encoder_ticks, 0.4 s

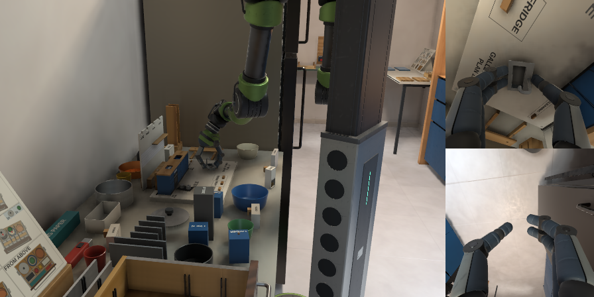R joints 67 2 98 -40 -93 -101, 172 -619 150, 0 0 -100, 88 48 0, 23, tips 0 -21 146, 12 20 147, -12 20 147. L joints -37 13 66 -39 -85 -79, 480 6 46, -1 -2 -100, 52 86 -2, 36, tips 0 27 146, 12 -26 147, -12 -27 147. Torso joints 838. Base. Camera -543 1169 640, 60 -73 -32, -77 -63 0
2812,2068,3158,1594,986,904,23,0,-21,146,12,20,147,-12,20,147,1632,2200,2795,1605,1086,1153,36,0,27,146,12,-26,147,-12,-27,147,838,0,0,2048

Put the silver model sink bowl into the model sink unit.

2812,2067,3159,1594,986,904,24,0,-21,146,12,20,147,-12,20,147,1644,2171,2901,1601,1053,1085,32,0,25,145,12,-24,146,-12,-25,146,838,0,0,2048
